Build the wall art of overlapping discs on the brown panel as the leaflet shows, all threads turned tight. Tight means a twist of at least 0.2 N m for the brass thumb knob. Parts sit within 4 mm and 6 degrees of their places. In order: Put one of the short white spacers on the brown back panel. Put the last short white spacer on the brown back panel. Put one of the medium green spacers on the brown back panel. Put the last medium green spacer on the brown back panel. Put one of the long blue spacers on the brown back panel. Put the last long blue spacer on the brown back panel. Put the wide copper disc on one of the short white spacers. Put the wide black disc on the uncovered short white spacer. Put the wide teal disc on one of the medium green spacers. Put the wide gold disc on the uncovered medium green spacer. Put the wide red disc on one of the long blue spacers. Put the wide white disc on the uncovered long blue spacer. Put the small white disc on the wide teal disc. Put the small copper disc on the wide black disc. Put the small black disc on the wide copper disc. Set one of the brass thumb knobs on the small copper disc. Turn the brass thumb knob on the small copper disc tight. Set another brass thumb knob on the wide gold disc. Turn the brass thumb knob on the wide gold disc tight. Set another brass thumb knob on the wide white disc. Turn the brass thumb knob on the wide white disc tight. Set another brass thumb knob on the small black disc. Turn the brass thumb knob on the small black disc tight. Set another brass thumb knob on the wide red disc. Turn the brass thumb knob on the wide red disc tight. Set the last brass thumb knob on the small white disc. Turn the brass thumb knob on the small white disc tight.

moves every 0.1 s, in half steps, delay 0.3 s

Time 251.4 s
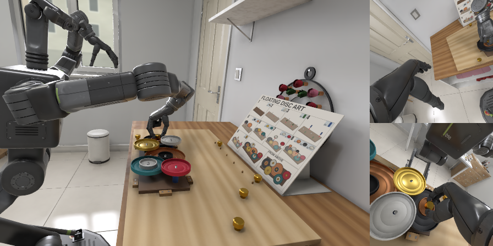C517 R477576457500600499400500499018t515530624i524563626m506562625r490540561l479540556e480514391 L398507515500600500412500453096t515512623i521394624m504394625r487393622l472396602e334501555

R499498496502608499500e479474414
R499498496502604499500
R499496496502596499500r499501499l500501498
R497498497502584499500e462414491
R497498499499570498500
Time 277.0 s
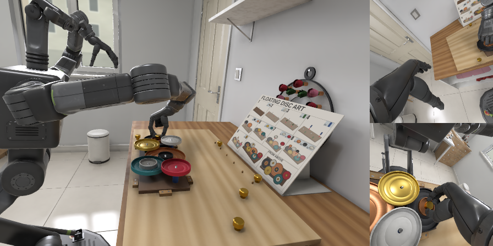C517 R478576457500600499408501538018t514530624i524564625m506563625r490541560l479541554e481515382 L398507515500600500412500453096t515512623i521394624m504394625r487393622l472396602e335501555

R497496497502602499500
R497496497502588499500r500501498e465424475
R496498500502570499500
R496498500501560497500e456398531
R497496499501554497500
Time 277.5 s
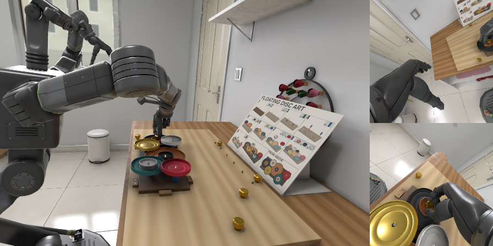C517 R478576457500600499475501597018t514531624i524564625m506564625r490542557l478541551e476507362 L398507515500600500412500453096t515512623i521394624m504394625r487393622l472396602e335502555

R497496499499534498500
hold
R499496498500502500500
hold
hold
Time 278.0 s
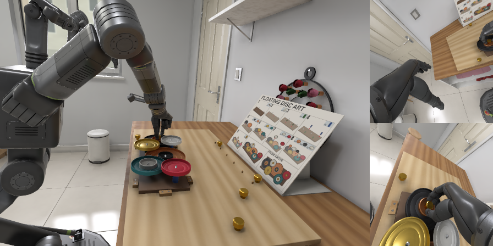C517 R478576457500600500519500598018t514531624i524564625m506563625r490542556l478541551e466485369 L398507515500600500412500453096t515512623i521394624m504394625r487393622l472396602e335501555

hold
R497496499
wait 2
R497496499502510499500t504521493i498489496m500490496r500501500e498500501
R497496499500520500500t505523492m500489496e495494504
R497496499500532500500t505525491i498488496m500488496e492490507
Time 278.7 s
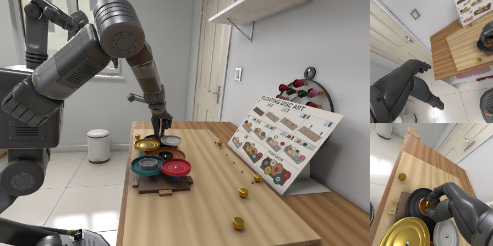C517 R478576457500600500519500598018t514531624i524564625m506563625r490542556l478541551e465484369 L398507515500600500412500453096t515512623i521394624m504394625r487393622l472396602e335501555

R497496499500540500500t506529488i497485495m500486494e499500503
R498496501500538500500t506532486i497483494m500484493e512516491
R498496501500534500500e519528489
R497496499500548500500e528540494
R497496499499570498500t507532486i497484494e535552508
